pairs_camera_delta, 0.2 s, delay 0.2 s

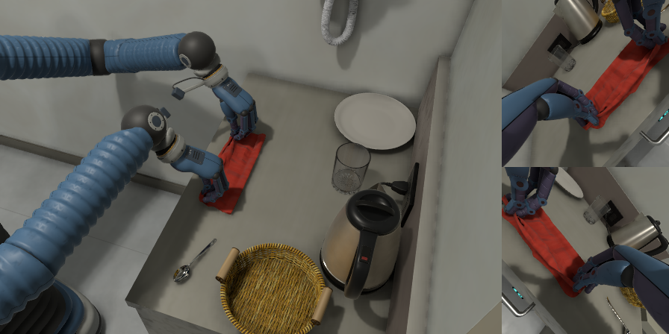R -100 54 1028, 4 64 77, 99 7 -11, 0, tips 15 35 144, 23 46 144, 6 47 143, -10 42 138. L -37 -86 1147, 4 65 76, -87 -35 35, 0, tips 15 -32 144, 24 -45 142, 7 -44 143, -11 -42 138. Camera 1613, -1 -64 -77

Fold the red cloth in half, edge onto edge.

R: position x=-4 y=+4 z=+7 thumb thumb_x=+1 thumb_y=+12 thumb_z=-1 index index_x=-3 index_y=-9 index_z=-4 middle middle_x=+0 middle_y=-3 middle_z=-2 ring ring_x=+0 ring_y=+0 ring_z=+0 | L: position x=-3 y=+3 z=+4 rotation rx=+0.1 ry=-0.1 rz=+0.1 thumb thumb_x=+0 thumb_y=-12 thumb_z=-1 index index_x=-2 index_y=+7 index_z=-3 middle middle_x=-1 middle_y=+6 middle_z=-3 ring ring_x=+0 ring_y=+0 ring_z=+0
